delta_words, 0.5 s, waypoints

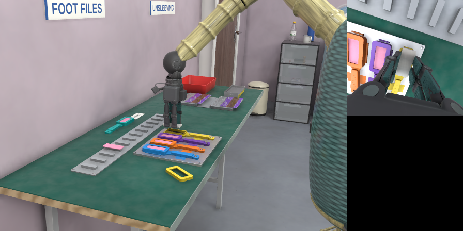R 8 445 1383, -1 100 0, 35 0 94, 30. Camera 503, 1 29 96, 100 -3 0

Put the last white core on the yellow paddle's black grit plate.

R right 16 down 17 near 5 tipaway 0 open 15
